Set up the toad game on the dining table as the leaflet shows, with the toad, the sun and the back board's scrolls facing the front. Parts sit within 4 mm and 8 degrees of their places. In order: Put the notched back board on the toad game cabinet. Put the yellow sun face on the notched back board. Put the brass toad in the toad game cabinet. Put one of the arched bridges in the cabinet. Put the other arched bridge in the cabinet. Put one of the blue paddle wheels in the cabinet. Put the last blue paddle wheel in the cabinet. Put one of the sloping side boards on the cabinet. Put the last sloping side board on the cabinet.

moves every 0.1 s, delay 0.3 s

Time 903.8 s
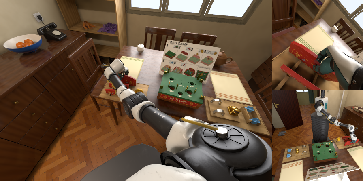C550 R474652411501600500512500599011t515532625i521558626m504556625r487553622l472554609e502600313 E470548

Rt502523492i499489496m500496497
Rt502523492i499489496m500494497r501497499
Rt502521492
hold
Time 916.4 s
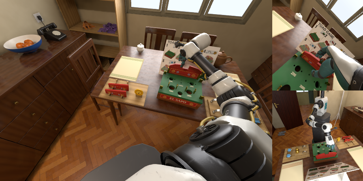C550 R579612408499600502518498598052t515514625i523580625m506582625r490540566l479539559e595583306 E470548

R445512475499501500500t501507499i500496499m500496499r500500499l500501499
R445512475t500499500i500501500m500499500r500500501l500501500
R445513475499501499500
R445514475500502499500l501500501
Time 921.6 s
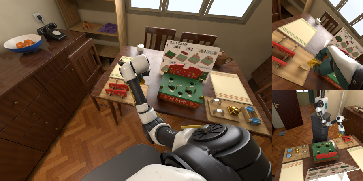C550 R510622377500600500524500597018t515530624i523563625m506562625r489542556l478542551e524624295 E470548

hold
hold
R500499499
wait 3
B500500499
B499495491
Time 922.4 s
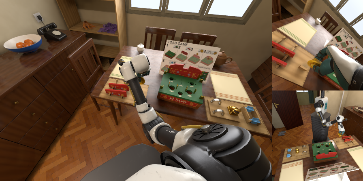C550 R510622377500600500524500597018t515530624i523563625m506562625r489542556l478542551e524624295 E470548

B497487477
Rt501519494m500490496r500501500 B495478461
B493470447
B492464436
B491461429
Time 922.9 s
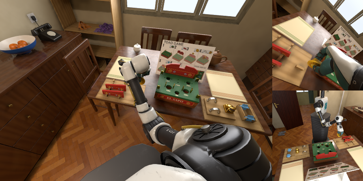C550 R511622377500600500524500597018t515530624i523563625m506562625r489542556l478542551e524624296 E470548

B490460427
R497497497 B490460428
B491464435
B493471446
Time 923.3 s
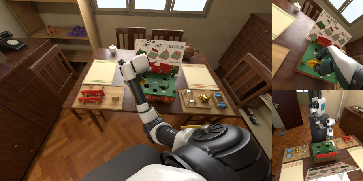C550 R510622377500600499524501597018t515530624i523562625m507562625r490543556l478542551e521624294 E470548

B495479461
B497488478
hold
hold
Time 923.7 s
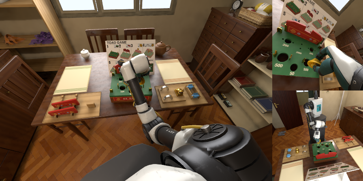C550 R509622376499600500524501597018t515530624i523562625m507562625r490543556l478542551e520624294 E470548

hold
hold
hold
hold
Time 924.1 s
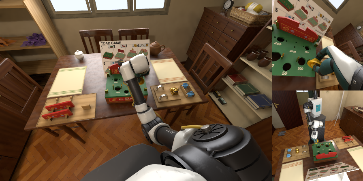C550 R509622377500600500524500597018t515530624i523562625m507562625r490543556l478542551e523624295 E470548

hold
hold
R493495508500498500500
R488492518500496500500
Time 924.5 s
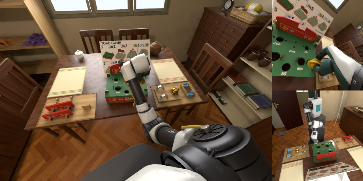C550 R510622377500600500524500597018t515530624i523562625m507562625r490543556l478542551e524624295 E470548

R481488530500493500500
R476485538500492500500
R471483544501490500500
R470483545501489500500
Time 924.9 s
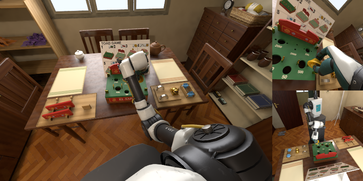C550 R507621382500600499521501598018t515530624i523562625m507562625r490543556l478542551e523622298 E470548

R469483546501487500500
R469484546501487500500
R470486545501488501500
R473490541501490501500
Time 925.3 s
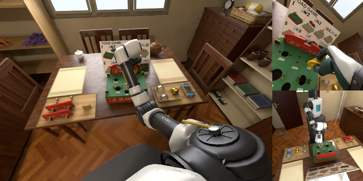C550 R496615399500600499507501600018t515530624i523562625m507562625r490543556l478542551e516611309 E470548

R479496532501494500500
R485502522
R491505511
R496505503
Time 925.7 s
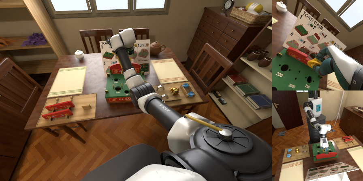C550 R485611417500600498492502600018t515530624i523562625m507562625r490543556l478542551e509594321 E470548

R499503499
hold
hold
R500498498
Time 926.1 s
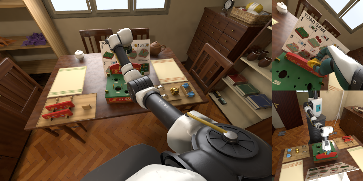C550 R482614421500600499491501600018t515530624i523562625m507562625r490543556l478542551e507587324 E470548

hold
hold
hold
hold
R500500498501500501500
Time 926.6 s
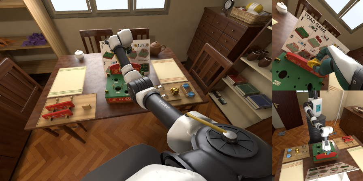C550 R482614421500600499491501600018t515530624i523562625m507562625r490543556l478542551e507587323 E470548

R501502497502500501500
R501503497
R500502498
R499502499
R499504498
R500504498
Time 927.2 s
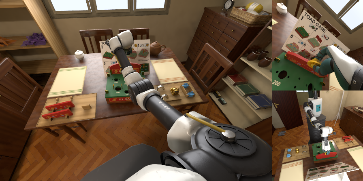C550 R483615421499600501491499600018t515530624i523562625m507562625r490543556l478542551e507590322 E470548

R500504498
R500504498
R500504498
R500504499
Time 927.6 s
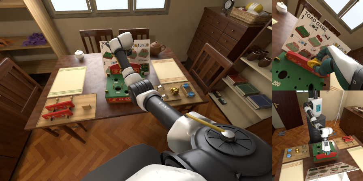C550 R482618421499600501491499600018t515530624i523562625m507562625r490543556l478542551e508590322 E470548

R499504499
R500504498
R500504498
R500504498
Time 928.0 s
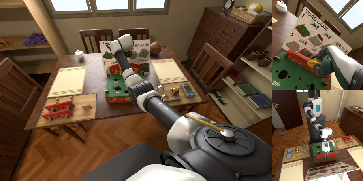C550 R482620421499600501491499600018t515530624i523562625m507562625r490543556l478542551e508591322 E470548

R500504499t502518494i500492498m499489495
R500504498
R499504498
R499504498
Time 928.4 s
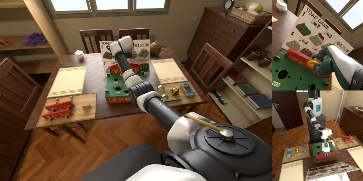C550 R482622421499600501491499600018t515530624i523562625m507562625r490543556l478542551e508592321 E470548

hold
hold
Rt501514496i499494498m499492497
R500499499t500505499i500498499m500497499
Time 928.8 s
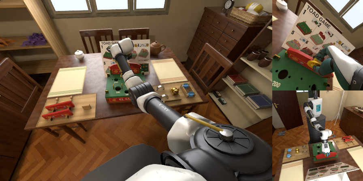C550 R482625421499600501491499600018t515530624i524562625m506562625r490543556l478542551e508593321 E470548

Rt500499500i500501500m500501500
R500498498t500497500i500503500m500503500
Rt500496500i500505500m500505500
Rt500492500i500510500m500510500r500498503l501498502
Rt500494500i500507500m500507500r501497504l500499503
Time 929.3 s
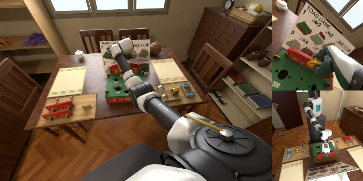C550 R482625421499600501491499600021t515528625i524563625m506563625r490543556l478542551e508593321 E470548

Rt500497500r500500505l501498506
Rr500500503
Ri499500500r500500502l500500502
Rr500500502l500500502
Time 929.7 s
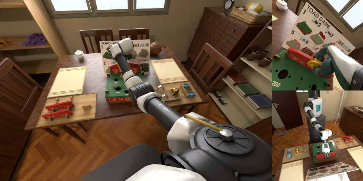C550 R482625421499600501491499600036t515521624i524572625m506572625r490541559l478540553e508593321 E470548

R500497499r500500502
Rr500500502
Rr500500502l501500501
R500498498
Rl500500501
